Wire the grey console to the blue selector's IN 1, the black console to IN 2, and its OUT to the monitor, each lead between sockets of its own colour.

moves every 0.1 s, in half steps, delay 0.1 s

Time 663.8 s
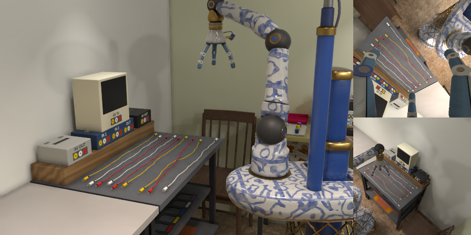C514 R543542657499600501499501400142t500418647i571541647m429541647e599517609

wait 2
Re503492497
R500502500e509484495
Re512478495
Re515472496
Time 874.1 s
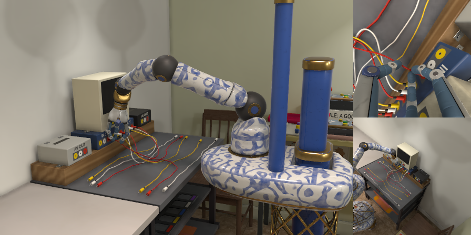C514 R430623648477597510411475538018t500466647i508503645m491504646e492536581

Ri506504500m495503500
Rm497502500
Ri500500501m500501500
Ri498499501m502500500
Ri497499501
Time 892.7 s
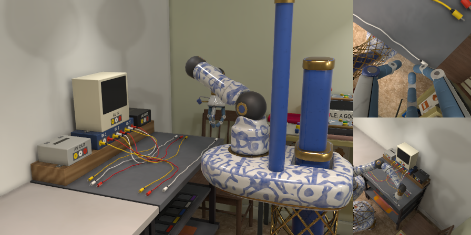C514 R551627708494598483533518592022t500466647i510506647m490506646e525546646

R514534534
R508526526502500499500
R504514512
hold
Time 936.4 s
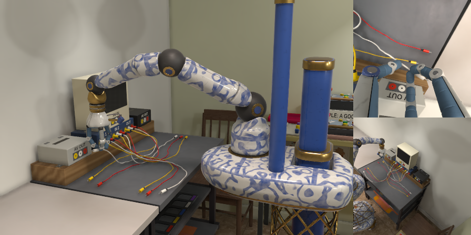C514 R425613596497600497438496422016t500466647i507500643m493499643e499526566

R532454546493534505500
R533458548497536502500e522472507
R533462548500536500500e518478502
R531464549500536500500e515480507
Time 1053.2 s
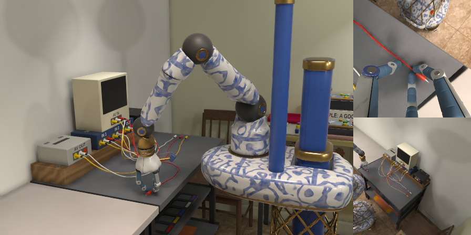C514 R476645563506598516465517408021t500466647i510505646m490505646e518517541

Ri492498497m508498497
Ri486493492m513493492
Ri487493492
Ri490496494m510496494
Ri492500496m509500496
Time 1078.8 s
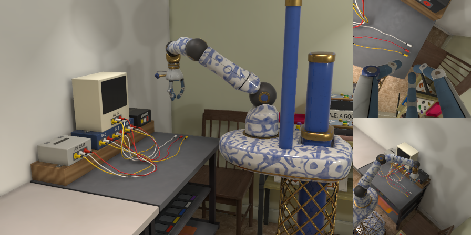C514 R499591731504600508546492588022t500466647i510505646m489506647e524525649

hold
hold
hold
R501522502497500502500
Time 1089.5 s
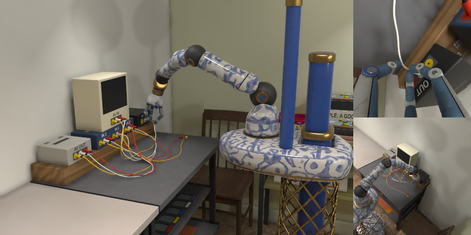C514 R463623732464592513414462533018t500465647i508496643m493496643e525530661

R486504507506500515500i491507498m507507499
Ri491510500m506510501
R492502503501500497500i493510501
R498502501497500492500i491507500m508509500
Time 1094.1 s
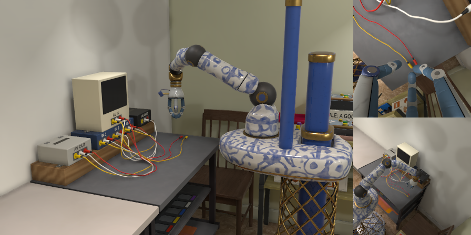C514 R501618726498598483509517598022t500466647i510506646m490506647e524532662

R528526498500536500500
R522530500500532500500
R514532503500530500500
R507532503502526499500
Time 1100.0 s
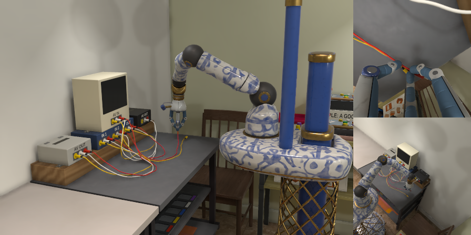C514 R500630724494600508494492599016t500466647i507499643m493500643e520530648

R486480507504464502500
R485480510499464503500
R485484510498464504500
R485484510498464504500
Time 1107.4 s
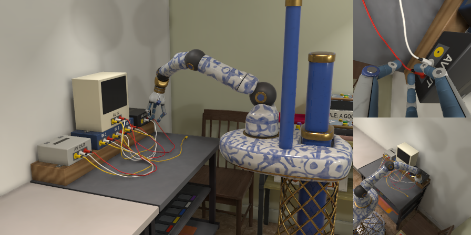C514 R467623739474596506412474539024t500466647i512505646m488505646e524538669

Ri496501501
Ri495501500m503500500
Ri494502499m504500499
Ri493502498m505501498
R503498501i493502497m506501497
R512484496500504500500i494503497
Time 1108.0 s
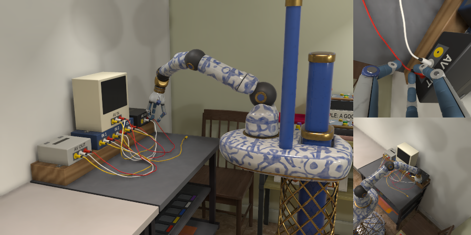C514 R467622739474596505412474539023t500466647i510506648m489506647e524538669

R522468490499508498500i496503497m506500496
R530462487498518494500i501498499m499498500
R531466486496528491500m497499502
R530474487495530489500i503498501
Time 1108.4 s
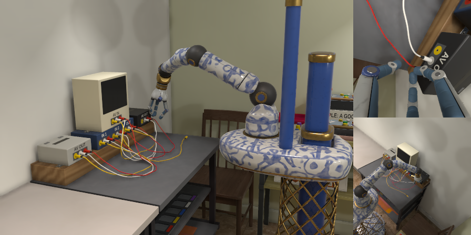C514 R473616737477597507416477549020t500466647i508507646m492506645e525531664

R519488492497520492500
R505496497498506497500e494504492
hold
hold
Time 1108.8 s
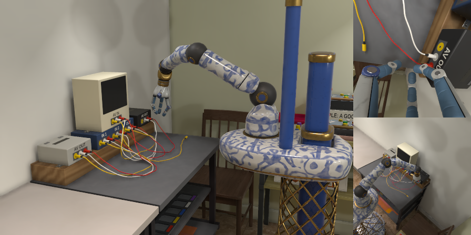C514 R476614736482598507421481559022t500466647i510506646m490506647e524531662

R512496496499508498500
R523494491498518497500
R531492486497524495500
R536492485495530493500
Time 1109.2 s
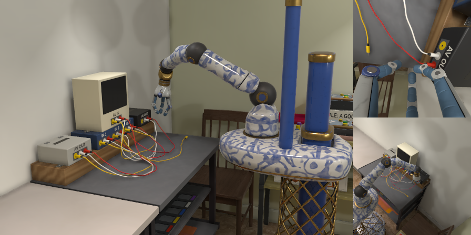C514 R479613734484599508426483566022t500466647i510506646m490506647e525529659

R537492487494532492500
R537494487493534493500
R537498487494534495500
R534500486494534495500
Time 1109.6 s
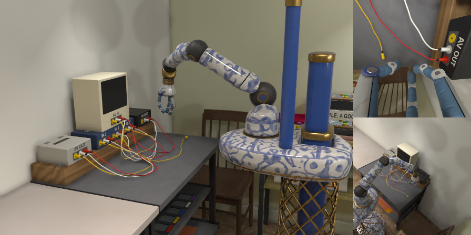C514 R488611731491599506444490583022t500466647i510506646m490506647e525526655

R533502487493534493500
R532504490491534494500e494506492
R532506490492534496500
R532508490492534496500
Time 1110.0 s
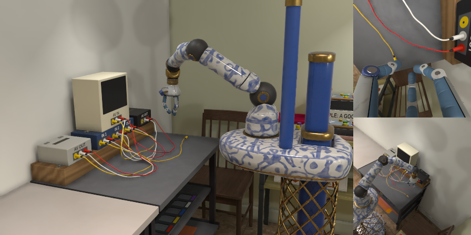C514 R495612728496600502468497595022t500466647i510506646m490506647e524527653

R534510489491534497500
R532510490491534497500
R530510491492534498500
R530512491492534498500
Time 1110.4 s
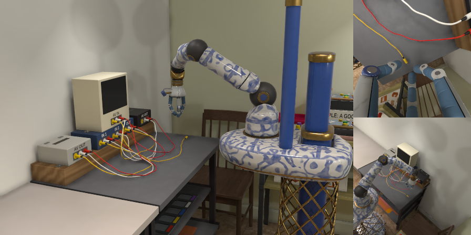C514 R503614726498600497494503600022t500466647i510506646m490506647e524526654

R532514490492534498500
R532518490490534500500e496508505
R530522491491534501500
R527526493491534501500
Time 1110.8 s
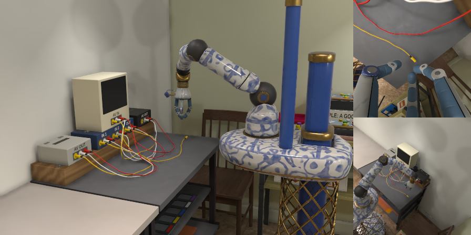C514 R510618724497599490520510597022t500466647i510506646m490506647e524527655

R523530494491530501500
R516534499493528500500
R510536500496522501500
R503536501497516502500
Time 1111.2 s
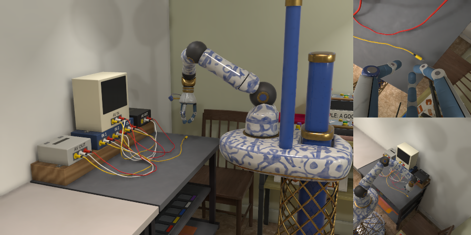C514 R514625723493599486542516590022t500466647i510506646m490506647e523530658

R501534502
R501532502
R500518500500500500500
hold
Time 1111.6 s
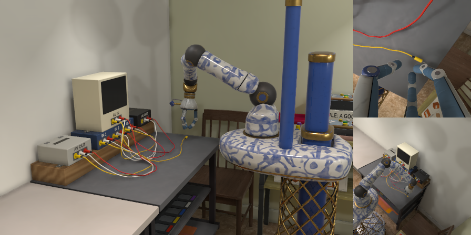C514 R514632723492598485546517587022t500466647i510506646m490506647e522533661

R500500500
hold
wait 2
R494512495500492500500e491514497
R486526490500484500500e488520496
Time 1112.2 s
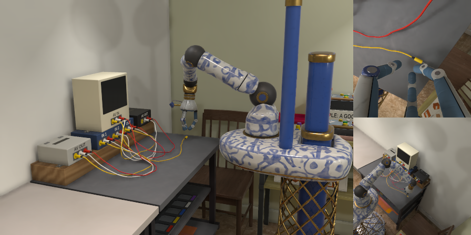C514 R514633723492598485545517587022t500466647i510506646m490506647e522534660

R480534489500480500500
R484536491500482500500
R491534494500490500500
R495530496
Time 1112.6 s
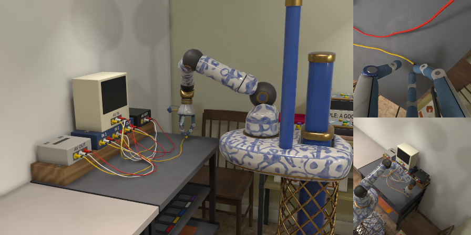C514 R510641721494598483533518593022t500466647i510506646m490506647e520539661

R499524498
R500516500
R500508500
hold
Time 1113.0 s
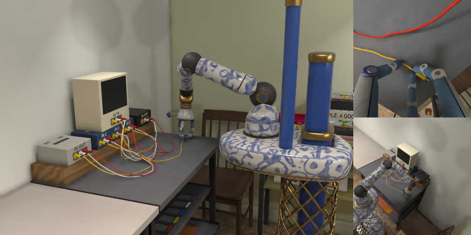C514 R510645720494598483533517593022t500466647i510506646m490505647e519541662

Ri500501501m500501500
Ri499501501m499502500
hold
Ri499502501m499503500
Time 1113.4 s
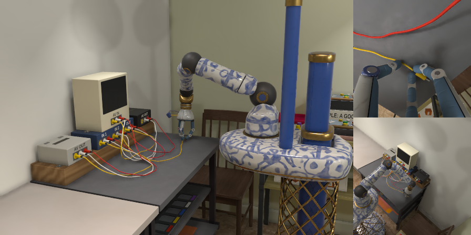C514 R510645720494598484533517593022t500466647i510506647m490506646e519541662

hold
Ri501502501m500502501
Ri500501501m501501501
R502502499500500500500i487493492m513492492
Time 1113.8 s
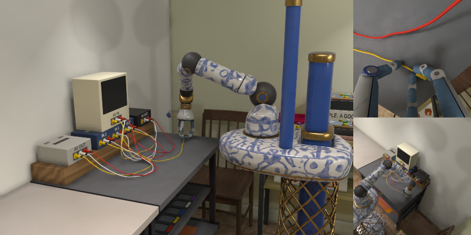C514 R510645720494598484533517593022t500466647i509506647m489507646e519540662

hold
R500502500i489494493m510494493
Ri492499496m508499496
Ri493501497m508501497
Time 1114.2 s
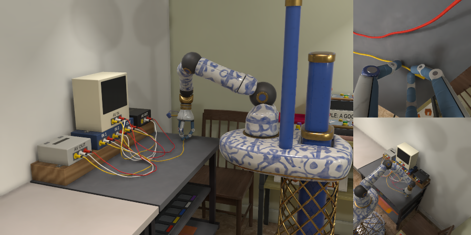C514 R510645720494599484533517593017t500466647i507501644m492502644e519541662

Rm507501497
Ri493501497
hold
hold
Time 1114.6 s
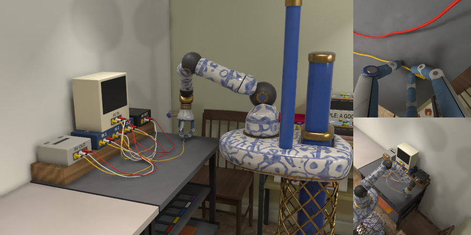C514 R510645720494598484533517593017t500466647i507502645m491503645e519541662

Ri490497493m512495492
Ri487495491m513494491
Ri487495492m513495492
Ri488498494m512497494
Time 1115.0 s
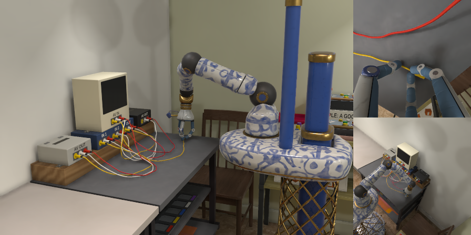C514 R510645720494598484533517593016t500466647i507499643m492501643e519541662

hold
Ri489500495m511499495
hold
hold
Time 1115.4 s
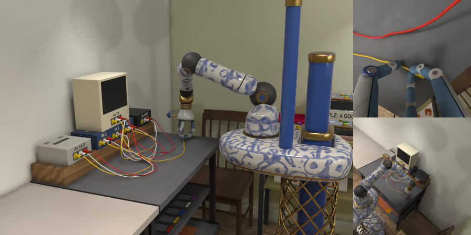C514 R510645720494598484533517593016t500466647i507499643m492501643e519541662

hold
Ri508504502m492505502
Rm492504501
Ri507504501
Ri504504501m497502501
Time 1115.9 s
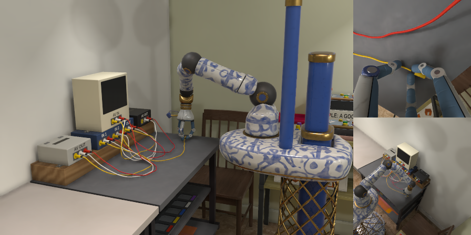C514 R510645720494598484533517593025t500466647i513502645m486504644e519541662

Ri499503501m502501502
Ri497502502m504501502
Ri497501501m505500501
Ri496500501m508501500
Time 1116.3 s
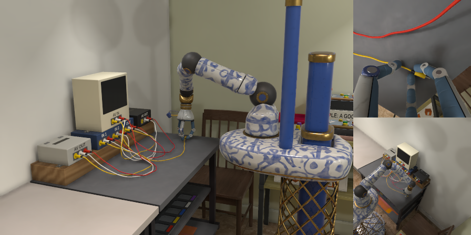C514 R510645720494599484533517593024t500466647i512505646m488505646e519540662

Ri495501500m509501500
Ri494501500
Ri494502499m507502499
Ri493502498m505502498
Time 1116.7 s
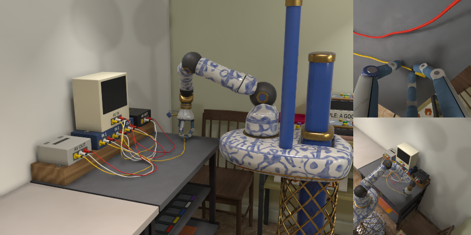C514 R510645720494599484533517593021t500466647i511505648m491505648e519540662

R500500500i492503497m502503498
R500478500i492503496m498504499
R501452502i494503496m495504499
R505440504i497500497m496501499e509472489
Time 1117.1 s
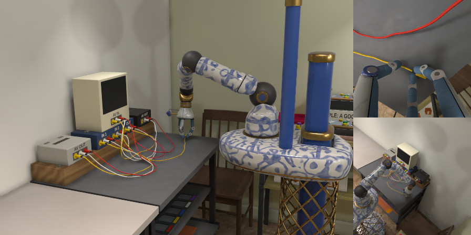C514 R510640720494599484533517593025t500466647i507508646m487509648e520537660

R508444509i500497498m501497497e510476493
R515468519i504495500m506493497e508490509
R519492524i507493502m508492497
R513502515
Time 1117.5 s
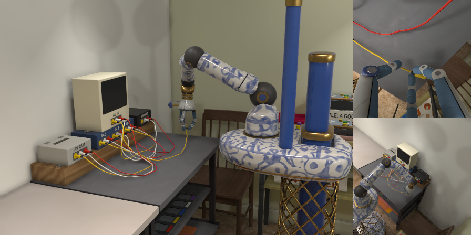C514 R513632724494599484533517593022t500466647i511503645m488504645e522534661

hold
Ri497504500m499503502
hold
Ri497504500
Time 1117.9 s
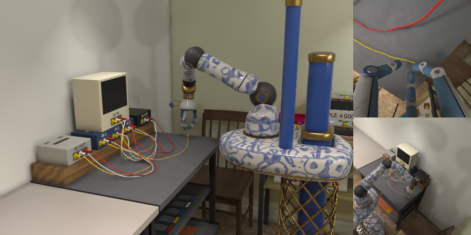C514 R514633725494598484533517593021t500466647i511504646m491504646e522535662

Rm499502501
hold
hold
R501500502
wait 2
